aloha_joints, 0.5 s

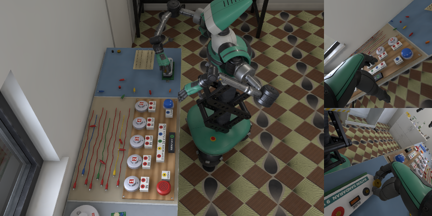R joints 102 48 -97 109 119 -61 -54, 411 -52 67, 0 -2 -100, -28 96 -1, 18, tips 15 31 124, 24 63 125, 7 65 125, -10 41 59, -21 40 53. L joints 101 110 -61 128 105 -78 7, 359 375 245, 0 0 -100, -97 26 0, 96, tips 15 12 123, 21 -106 124, 4 -106 125, -13 -107 122, -28 -104 102. Torso joints 220. Base. Camera 708 1504 1563, -10 -63 -77, -98 20 -4
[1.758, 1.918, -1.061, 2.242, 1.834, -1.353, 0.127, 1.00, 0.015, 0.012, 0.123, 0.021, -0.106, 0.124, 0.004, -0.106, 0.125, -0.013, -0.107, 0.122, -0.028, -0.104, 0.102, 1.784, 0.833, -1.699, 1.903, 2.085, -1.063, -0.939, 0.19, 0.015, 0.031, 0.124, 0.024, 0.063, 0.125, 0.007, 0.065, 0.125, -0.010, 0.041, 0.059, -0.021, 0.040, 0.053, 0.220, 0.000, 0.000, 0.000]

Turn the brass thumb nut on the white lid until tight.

[1.757, 1.916, -1.061, 2.243, 1.832, -1.352, 0.129, 1.00, 0.015, 0.012, 0.123, 0.021, -0.106, 0.124, 0.004, -0.106, 0.125, -0.013, -0.107, 0.122, -0.028, -0.104, 0.102, 1.938, 0.963, -1.864, 2.250, 1.359, -0.804, 0.393, 0.03, 0.016, 0.045, 0.120, 0.023, 0.057, 0.123, 0.006, 0.056, 0.122, -0.011, 0.042, 0.057, -0.021, 0.041, 0.051, 0.220, 0.000, 0.000, 0.000]
